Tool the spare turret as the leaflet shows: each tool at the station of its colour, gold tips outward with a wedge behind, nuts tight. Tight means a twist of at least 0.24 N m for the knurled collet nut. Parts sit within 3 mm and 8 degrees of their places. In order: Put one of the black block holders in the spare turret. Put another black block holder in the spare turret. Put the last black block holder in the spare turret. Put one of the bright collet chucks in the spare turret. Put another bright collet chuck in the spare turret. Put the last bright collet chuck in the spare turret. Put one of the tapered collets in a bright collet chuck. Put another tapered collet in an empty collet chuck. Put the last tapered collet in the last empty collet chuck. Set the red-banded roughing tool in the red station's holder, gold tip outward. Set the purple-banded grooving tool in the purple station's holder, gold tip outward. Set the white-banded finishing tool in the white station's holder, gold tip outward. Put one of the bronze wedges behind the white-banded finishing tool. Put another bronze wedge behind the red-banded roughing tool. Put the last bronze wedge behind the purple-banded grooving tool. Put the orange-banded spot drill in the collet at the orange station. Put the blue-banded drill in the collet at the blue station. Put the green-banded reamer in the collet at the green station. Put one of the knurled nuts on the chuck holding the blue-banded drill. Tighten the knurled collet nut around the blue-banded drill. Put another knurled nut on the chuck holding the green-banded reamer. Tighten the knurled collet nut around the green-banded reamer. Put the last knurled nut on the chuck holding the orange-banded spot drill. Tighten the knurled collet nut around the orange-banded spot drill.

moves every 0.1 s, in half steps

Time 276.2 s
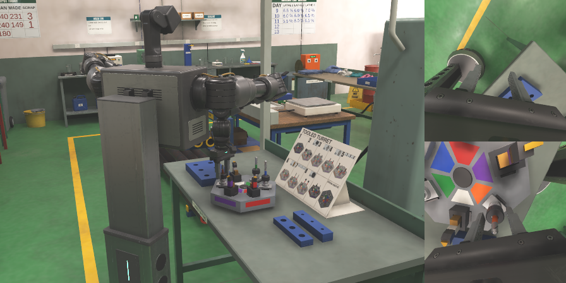C515 R509664681500600501438501422045e562566679 L412635769500600500571500571058e358544751

R500500500500384500500
R500500500500384500500
R500500500500384500500e497490503
R500500500501382498500
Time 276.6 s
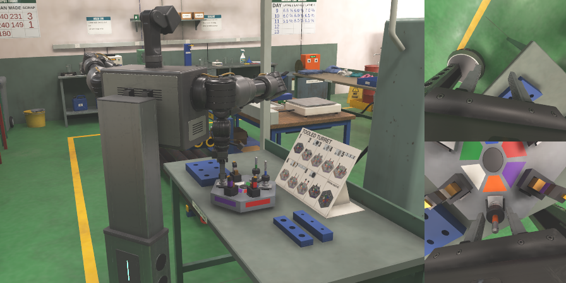C515 R509664681500600501511501401045e562564679 L412635769500600500571500571058e358544751

R500500500501382498500
R501500498501382498500
R501500498500384500500e497490503 Le502500501
R501500498500384500500
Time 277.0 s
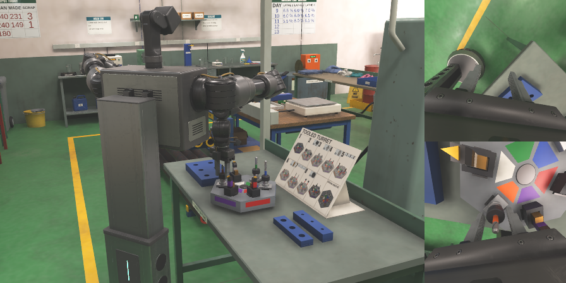C515 R509664681500600501578500437045e561563680 L412635769500600500571500571058e358545751

R500498500500384500500
R500500500501384498500
R500500500501382498500e493488506
R500500500499382497500
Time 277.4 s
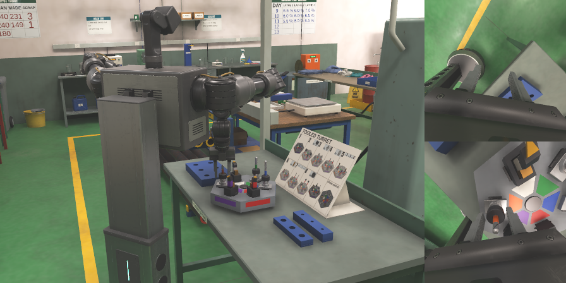C515 R509664681500600501600500500045e560561680 L412635769500600500571500571058e358544751

R500498500498384499500
R500500500498384499500
R500500500500384500500e497492503
R500500500500386500500
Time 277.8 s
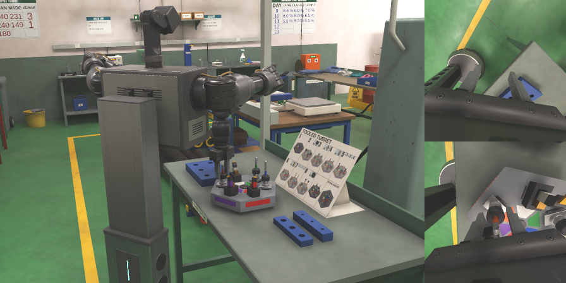C515 R509664681501600501564499577045e559559681 L412635769500600500571500571058e358544751

R500500500500384500500
R500500500500382500500e497492503
R500500500500382500500
R500500500500384500500
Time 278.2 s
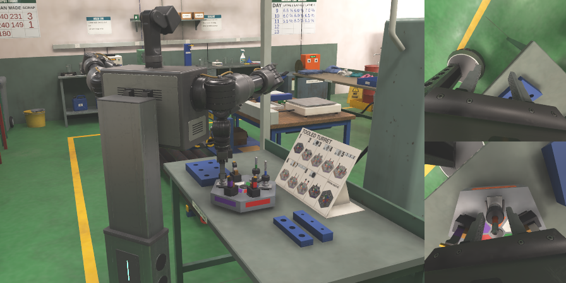C515 R509664681500600501490499600045e558558682 L412635769500600500571500571058e358544751

R501500498500386500500
R501500498501384498500e491488505
R500500500501384498500
R500500500500408500500
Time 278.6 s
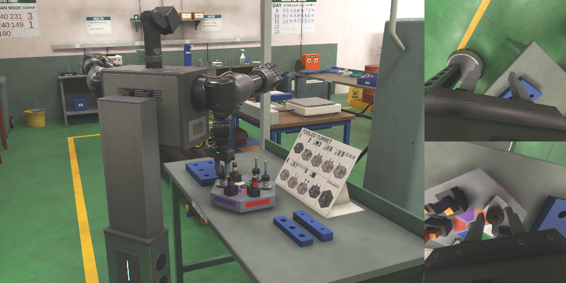C515 R509664681500600501430499571045e557556682 L412635769500600500571500571058e358545751

R500498500498450499500
hold
R500500500500498500500
hold
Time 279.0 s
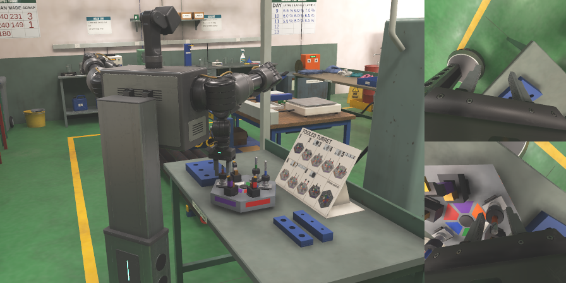C515 R509664681500600501411500546045e557556682 L412635769500600500571500571058e358545751

hold
R500500500500500500460
R500500500500500500460
R501500498500500500460
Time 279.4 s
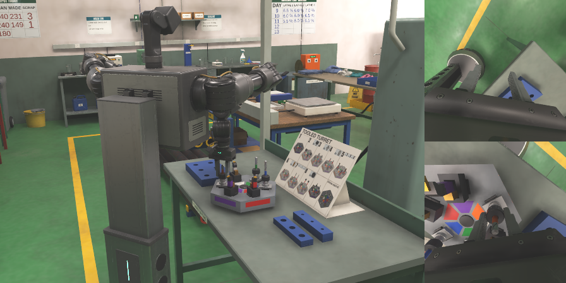C515 R509664681500600501411500546035e557556682 L412635769500600500571500571058e358545751

R498500499500500500465
R498498499500506500500
R498500499500542500500
R498500499500584500500
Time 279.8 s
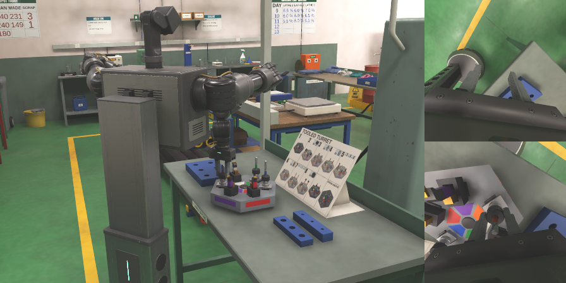C515 R509664681500600501415500553035e557556682 L412635769500600500571500571058e358545751

R498500499500610500500e503504497 Le502500501
R498500499501616503500
R498500499501618503500
R498500499501618503500
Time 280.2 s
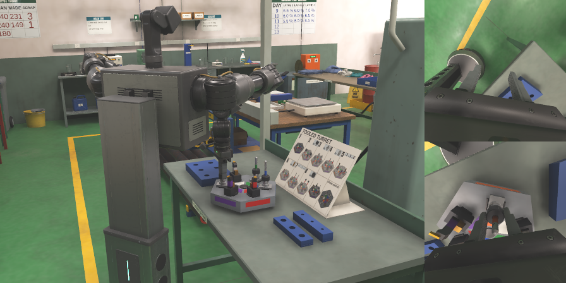C515 R509664681500600501484499599035e558558682 L412635769500600500571500571058e358545751

R498500499500618500500e503506497 Le500502500
R497500501502618501500
R497500501502616501500
R497500501502616501500e506506496 Le498500499
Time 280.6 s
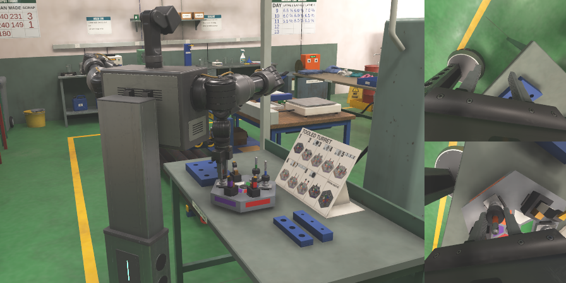C515 R509664681501600501558499581034e559559681 L412635769500600500571500571058e358545751

R497500501501616503500
R497500501502616501500
R497500501502618501500e503506499
R497500501502616501500
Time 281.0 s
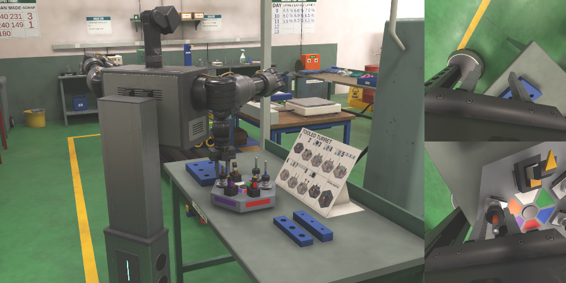C515 R509664681501600500599499517035e560561681 L412635769500600500571500571058e358545751

R499500502502616501500
R499500502502616501500
R499500502502618501500e508508497
R499500502502618501500
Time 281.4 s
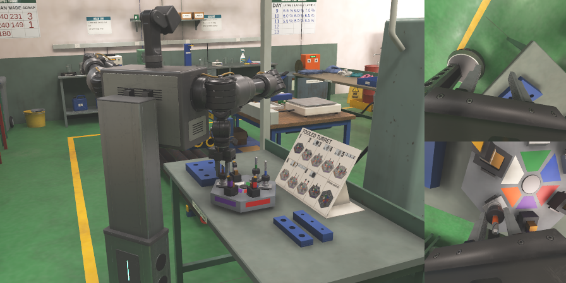C515 R509664681501600500587500451034e560563680 L412635769500600500571500571058e358545751

R499500502502616501500
R499500502502616501500e508506497
R499500502502616501500
R500500500502616501500
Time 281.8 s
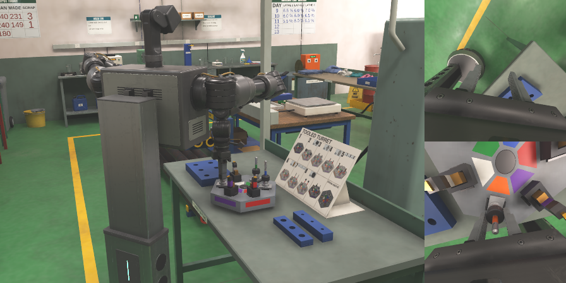C515 R509664681501600500518500402034e561564680 L412635769500600500571500571058e358545751

R500500500502616501500e506506496
R500500500502616501500
R500500500502616501500
R500500500502616501500
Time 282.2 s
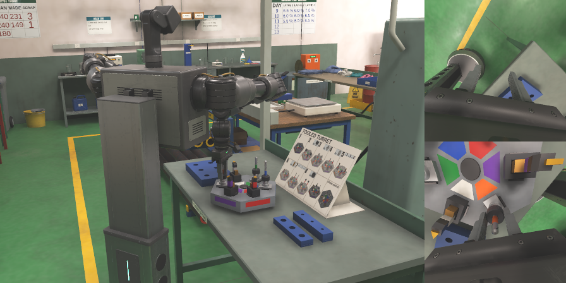C515 R509664681500600500443500418034e562566679 L412635769500600500571500571058e358545751

R500500500502616501500e503506497
R499500502502608501500
R499500502502574501500
hold
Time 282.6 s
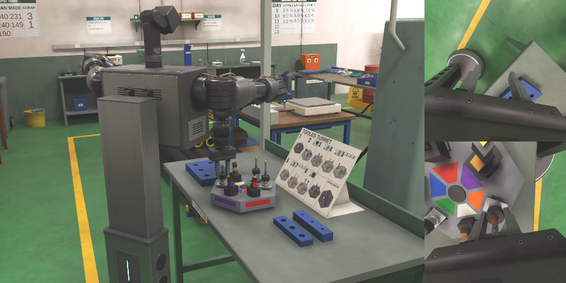C515 R509664681500600500407500464035e563567678 L412635769500600500571500571058e358545751

hold
hold
R500500500500500500511
hold
hold
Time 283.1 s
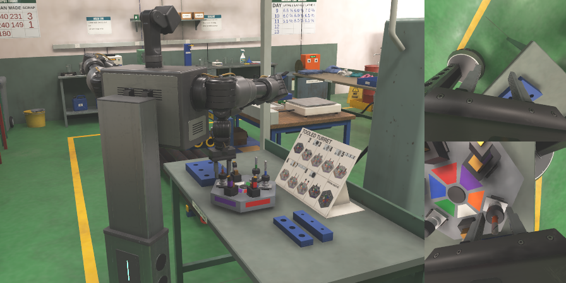C515 R509664681500600500406500465045e563567678 L412635769500600500571500571058e358545751

hold
R500500500501492498500
R500498500501454498500
R500498500501412498500e498488506
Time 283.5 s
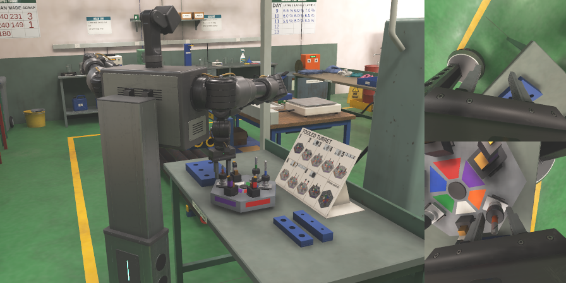C515 R509664681500600501414501449046e562567678 L412635769500600500571500571058e358545751

R501500498500382500500
R498500499500376500500
R499500497500376500500
R501500498501376498500e491490505
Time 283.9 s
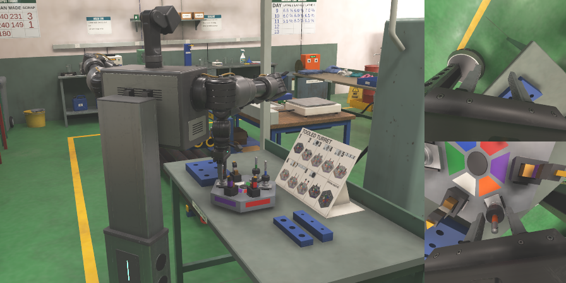C515 R509664681500600501479501402046e562566679 L412635769500600500571500571058e358545751

R503500499501374498500
R500500500501376498500
R500500500498378499500e497492503
R500500500498376499500
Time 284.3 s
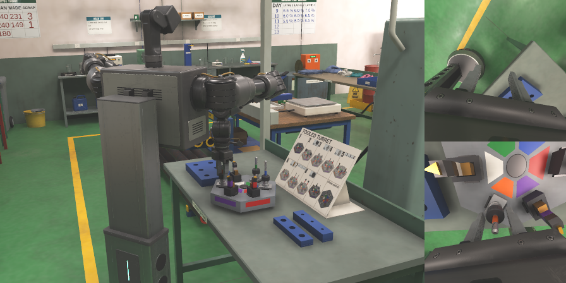C515 R509664681500600501549501413046e561564679 L412635769500600500571500571058e358545751

R500500500500376500500e496484505
R500500500500376500500
R500498500501374498500
R500500500501376498500
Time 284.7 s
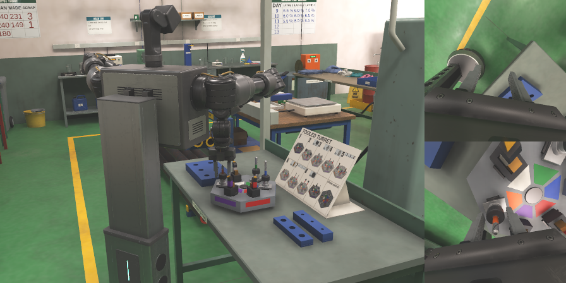C515 R509664681501600501599500488046e560562680 L412635769500600500571500571058e358544751

R500500500500374500500
R500500500500374500500e498490504
R500498500500376500500
R500498500500376500500
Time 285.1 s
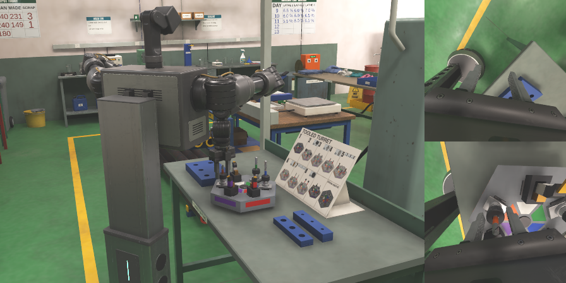C515 R509664681500600501582499558046e559560681 L412635769500600500571500571058e358545751

R500500500500376500500
R500500500501376498500e494490504
R501500498501376498500
R500500500501374498500
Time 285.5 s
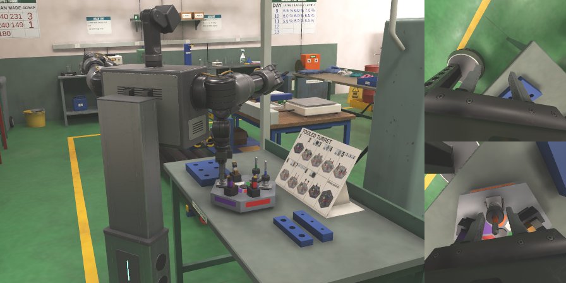C515 R509664681500600501512499599046e558558682 L412635769500600500571500571058e358544751

R500502500498376499500e494492504
R500500500498376499500
R500498500500376500500
R501500498500384500500e491490505
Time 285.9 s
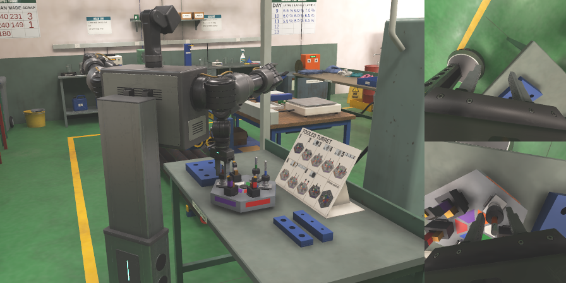C515 R509664681500600501428499569046e557557682 L412635769500600500571500571058e358545751

R501500498500422500500
hold
R500498500500492500500
R500500500
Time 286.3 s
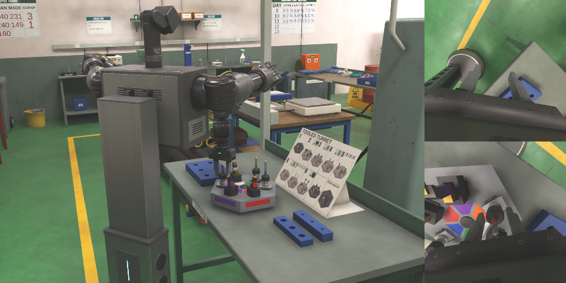C515 R509664681500600501413500549046e557556682 L412635769500600500571500571058e358545751

R500500500
R500500500500502500460
R500500500500502500460
R500500500500500500460
R500500500500500500462
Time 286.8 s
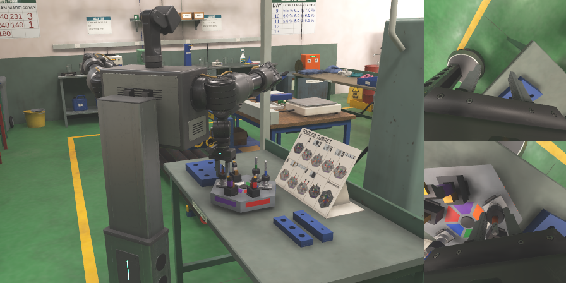C515 R509664681500600501413500549035e557556683 L412635769500600500571500571058e358545751

hold
hold
R498500499500524500500
R498500499500568500500
R498500499500604500500
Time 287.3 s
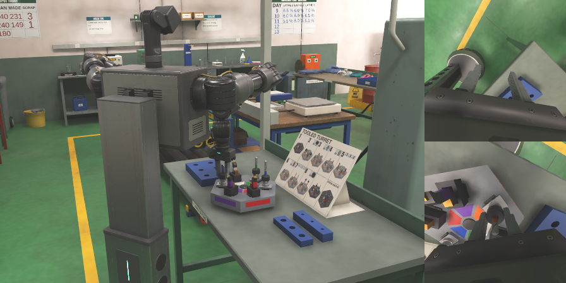C515 R509664681500600501423500564034e557556682 L412635769500600500571500571058e358545751

R498500499501620503500
R498500499501622503500e508508497
R498500499501624503500
R498500499502622501500
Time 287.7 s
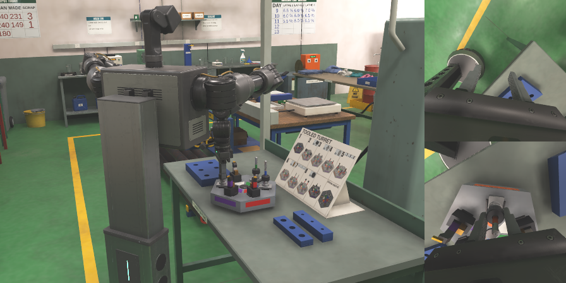C515 R509664681500600501493499600034e558558682 L412635769500600500571500571058e358544751

R497500501502622501500
R497500501501622503500e506508496 Le498500499
R497500501501622503500
R497500501502624501500
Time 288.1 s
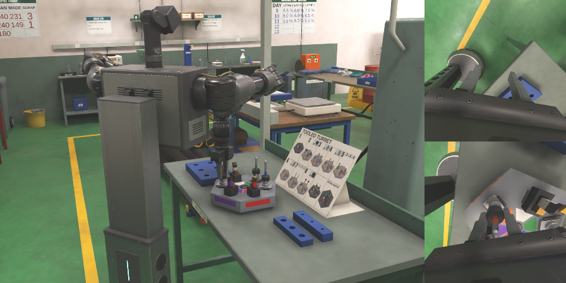C515 R509664681500600500568500573034e559560681 L412635769500600500571500571058e358545751

R497500501502622501500
R499500502502622501500e506510496
R500500500502624501500
R500500500502622501500e503506497
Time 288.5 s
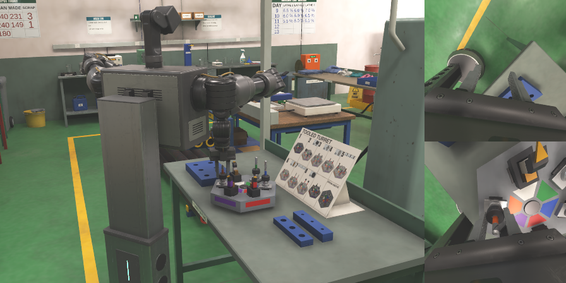C515 R509664681500600500599500511034e560562680 L412635769500600500571500571058e358545751

R499500502502622501500
R499500502502622501500
R499500502501622503500e504506495
R500500500501622503500
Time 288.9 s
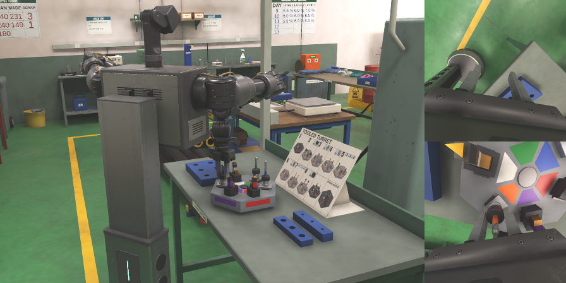C515 R509664681501600501576500435034e561563680 L412635769500600500571500571058e358544751

R498500499501622503500
R497500501502622501500
R499500502501622503500
R499500502501622503500e507508494
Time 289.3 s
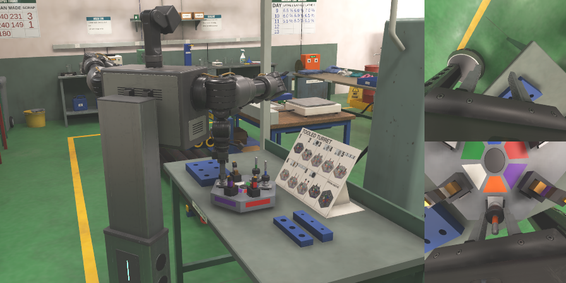C515 R509664681500600500495500400034e562565679 L412635769500600500571500571058e358544751

R500500500502624501500
R500500500502622501500
R500500500502622501500
R500500500500602500500e500502500
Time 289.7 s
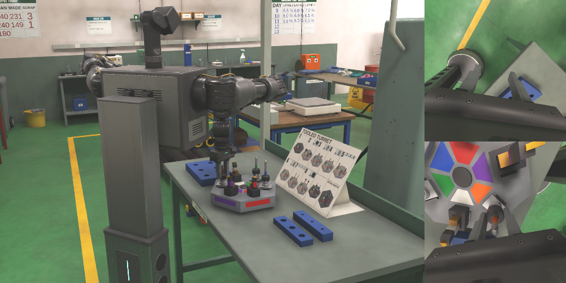C515 R509664681500600501431501428035e563567678 L412635769500600500571500571058e358545751

R500500500500570500500
R500500500500534500500
hold
hold
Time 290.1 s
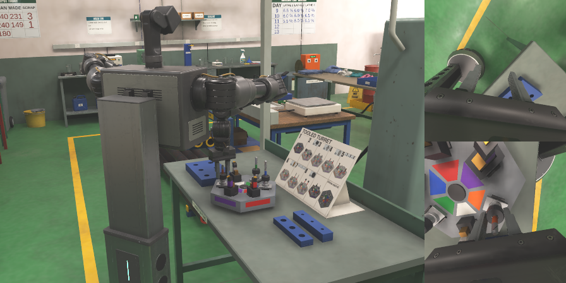C515 R509664681500600501408501460034e563567678 L412635769500600500571500571058e358545751

hold
R498500499500504500536
hold
hold
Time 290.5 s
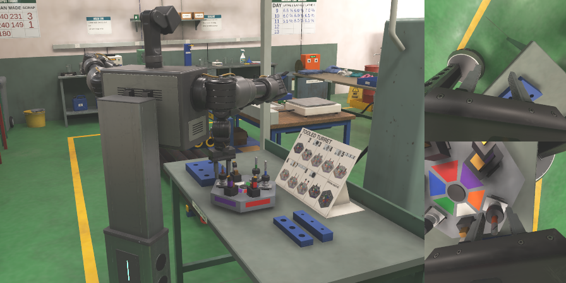C515 R509664681500600501408500461044e562567678 L412635769500600500571500571058e358545751

hold
hold
R503500499
R503488499
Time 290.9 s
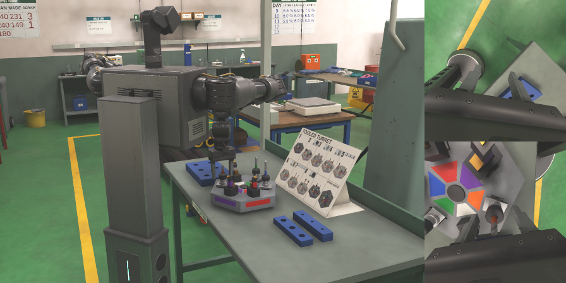C515 R509664681500600501407500462070e563567678 L412635769500600500571500571058e358545751

R501468498
R500440500
R500416500
R516406494
